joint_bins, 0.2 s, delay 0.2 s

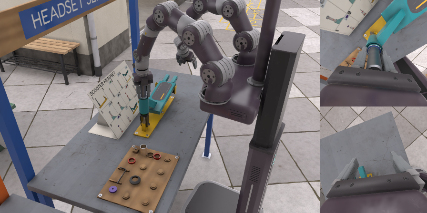R joints 10 34 44 78 -66 35 -41, 451 -376 211, 2 -54 -84, -100 -2 0, 94. L joints -13 41 19 91 0 28 150, 474 97 232, 0 0 -100, -68 -74 0, 40. Torso joints 832. Base. Camera -263 1145 1008, 43 -71 -55, -86 -51 -1

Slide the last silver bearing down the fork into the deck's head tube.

128 128 128 128 128 128 128 254 128 128 128 128 128 128 128 156 128 128 128 128
